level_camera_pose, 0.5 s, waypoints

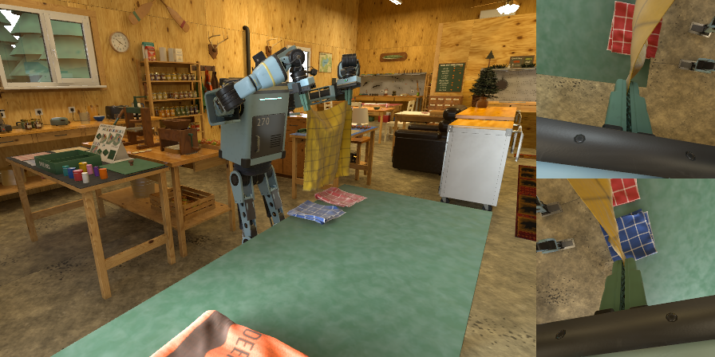R 166 104 1399, 26 96 3, 71 -17 -69, 2. L 405 101 1641, -2 96 -26, -70 17 70, 2. Base. Camera 1374, 0 29 96, 100 2 0
R542526600526596503571483431002 L601525660498596474430517570002 B500500500

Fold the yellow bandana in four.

R542526600526596504571483431000 L601525660498596474430517569000 B511414510
